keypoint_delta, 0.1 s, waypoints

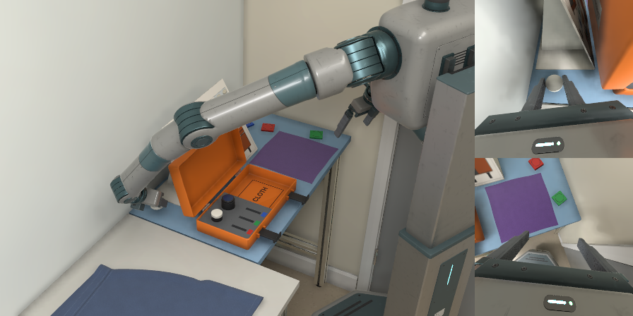R 410 1194 1872, -23 91 35, 83 0 56, 128. L -261 1290 1574, 22 72 66, 94 0 -33, 44. Base. Camera 1337, 0 58 82, 100 0 0

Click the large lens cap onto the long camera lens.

R500500500500500500500500500 L508470409482510499498512485 B500500500
